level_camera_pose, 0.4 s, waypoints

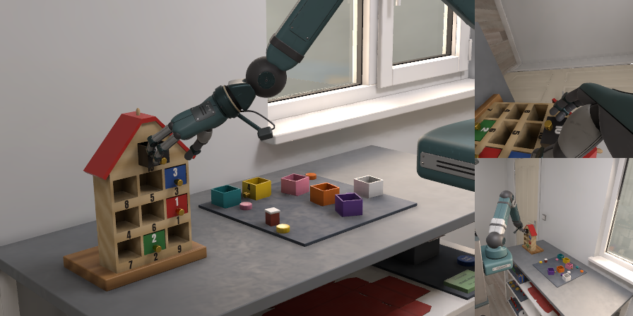R -134 383 1452, -46 75 47, -80 -13 -59, 59, tips 15 10 124, 21 83 126, 4 83 126. Base. Camera 638, -1 26 97, 100 3 0
R467596613454575547420487441059t500500500i500500500m500500500 B500500500

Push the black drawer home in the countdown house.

R462596618455575548418487444059
